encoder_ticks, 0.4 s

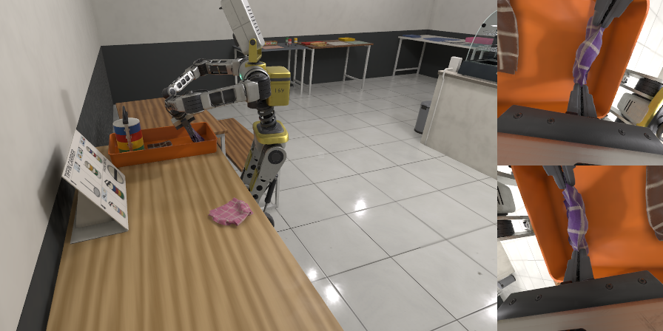R joints 87 32 -107 85 111 -84 -53, 403 -142 100, -42 7 -90, 89 21 -40, 2. L joints 83 15 -101 83 111 -72 -13, 383 -25 102, -36 -24 -90, -89 -21 41, 2. Torso joints 446. Base. Camera 266 1589 760, -10 -87 -48, -99 12 0
3037,2412,836,3014,3315,1088,1449,2,2989,2218,901,2991,3307,1227,1905,2,446,0,0,2048

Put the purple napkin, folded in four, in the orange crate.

2991,2342,842,2868,3309,1083,1382,1,2950,2189,903,2871,3302,1211,1818,2,446,0,0,2048
